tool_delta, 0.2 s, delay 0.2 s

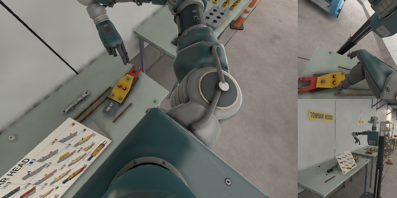R -137 403 389, 1 100 -1, 55 -1 -83, 96, tips 15 -12 123, 24 106 124, 6 106 125, -10 40 66, -21 39 60. Base. Head -49 69. Camera 727, 0 93 36, 100 0 0

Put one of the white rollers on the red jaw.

R498499500500500500500t500501500i500500500m500500500l500500500 B533538554 E500500
